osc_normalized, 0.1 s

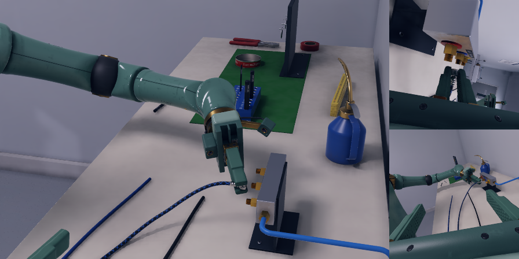R 433 -249 239, 20 98 -7, 97 -21 -11, 110. L 638 128 84, 32 -89 -34, -2 -36 93, 12. Camera 701 -674 568, -16 89 -43, 99 17 -1

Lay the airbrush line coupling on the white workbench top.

[0.000, 0.000, 0.000, 0.000, 0.000, 0.000, -1.00, -0.017, 0.008, -0.005, 0.067, 0.011, 0.008, 1.00]
